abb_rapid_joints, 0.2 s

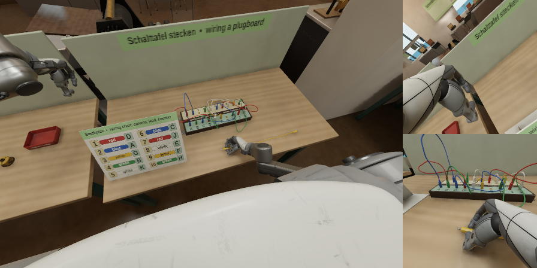R joints -6 47 -47 90 -28 -8 115, 440 -268 803, 9 57 -82, 99 -17 0, 0, tips 18 39 122, 19 62 123, 7 47 72, -11 44 63. L joints 61 73 -63 116 54 -65 58, 673 315 1211, 0 5 -100, -100 9 0, 12, tips 16 -30 122, 18 -71 124, 7 -47 80, -11 -43 71. Torso joints 927. Base. Head -17 59. Camera 119 -19 1610, 49 -15 -86, -28 -96 0
T_ROB_R: MoveAbsJ [-5.7,47.4,-47.2,89.6,-27.8,-7.5,115.4], vmax, fine, tool0;
T_ROB_R: g_MoveTo 0.0;
T_ROB_R: Set_thumb [17.8,39.0,121.5];
T_ROB_R: Set_index [18.9,61.8,123.0];
T_ROB_R: Set_middle [6.6,47.1,71.6];
T_ROB_R: Set_ring [-10.8,44.3,63.5];
T_ROB_L: MoveAbsJ [60.5,73.1,-62.8,115.9,53.7,-64.5,58.0], vmax, fine, tool0;
T_ROB_L: g_MoveTo 12.3;
T_ROB_L: Set_thumb [16.4,-30.5,122.0];
T_ROB_L: Set_index [17.7,-71.0,124.1];
T_ROB_L: Set_middle [7.1,-46.9,79.8];
T_ROB_L: Set_ring [-10.7,-43.4,71.1];
Set_torso [926.9];
Set_base [0.0,0.0,0.0];
Set_head [-16.6,59.0];

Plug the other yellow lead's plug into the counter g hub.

T_ROB_R: MoveAbsJ [-5.6,48.7,-47.8,91.2,-27.4,-8.5,115.8], vmax, fine, tool0;
T_ROB_R: Set_thumb [18.6,50.9,116.9];
T_ROB_R: Set_index [21.2,49.6,116.6];
T_ROB_R: Set_middle [6.6,47.1,68.6];
T_ROB_R: Set_ring [-10.8,44.7,61.5];
T_ROB_L: Set_thumb [16.5,-30.1,122.0];
T_ROB_L: Set_index [17.2,-71.4,124.0];
T_ROB_L: Set_middle [7.1,-47.0,79.9];
T_ROB_L: Set_ring [-10.7,-43.8,70.9];
Set_head [-16.4,59.0];
